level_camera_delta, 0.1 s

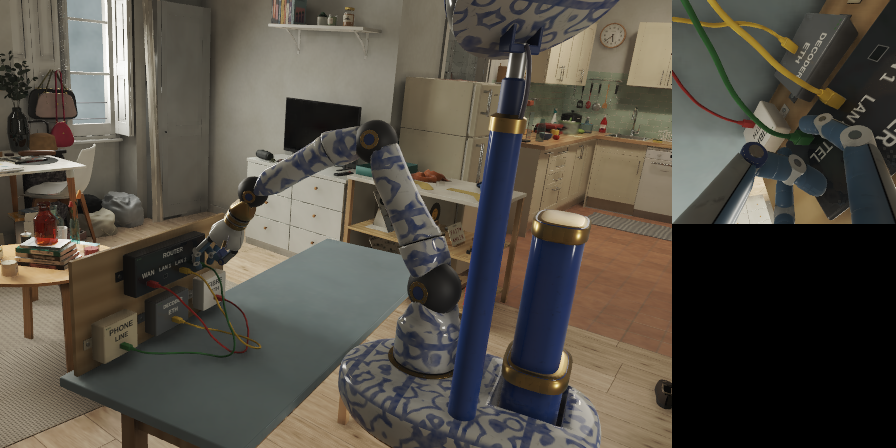R -288 530 1379, -45 87 21, -78 -50 38, 38, tips 0 29 103, 23 13 147, -23 13 147. Base. Camera 710, 2 27 96, 100 -8 0

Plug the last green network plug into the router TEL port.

R503493498t500500500i500500500m499500500 B500500500
